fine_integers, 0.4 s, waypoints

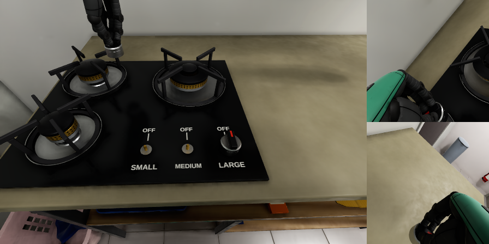R 626 -560 108, 1 1 -100, 14 -99 -1, 7, tips 16 38 124, 20 59 126, 4 59 125, -12 53 122, -28 54 110. L 611 143 131, 0 0 -100, -95 33 0, 7, tips 15 -33 124, 21 -56 125, 4 -54 126, -12 -51 121, -27 -53 109. Base. Camera 239 -2 287, 64 -2 -77, -2 -100 1
62581,-55971,10776,-31235,-2147,-113,653,1567,3754,12414,2043,5915,12573,376,5897,12540,-1236,5293,12175,-2753,5430,10953,61110,14342,13098,18235,-25572,-61,667,1518,-3344,12427,2092,-5583,12469,383,-5440,12553,-1233,-5070,12147,-2719,-5292,10928,0,0,0

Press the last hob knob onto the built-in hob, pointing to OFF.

62627,-53972,13776,-30777,-6035,-54,0,1752,5727,11642,1991,4514,12065,424,5155,12237,-1237,5364,12175,-2739,5516,10954,56019,10460,13098,14067,-28013,-66,0,1458,-5145,11822,2004,-4656,12058,454,-4523,12108,-1233,-5103,12142,-2801,-5380,10929,-1,-12,1
